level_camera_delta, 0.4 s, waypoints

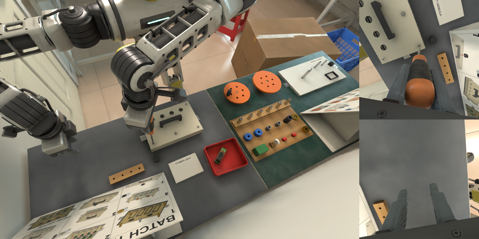R -308 539 191, 0 100 0, -40 0 91, 32. L -69 443 224, 0 100 0, -18 0 -98, 29. Base. Camera 1451, 4 88 48, 100 -5 0

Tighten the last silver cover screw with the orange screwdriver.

R500500500 L500507500500558500473 B500500500
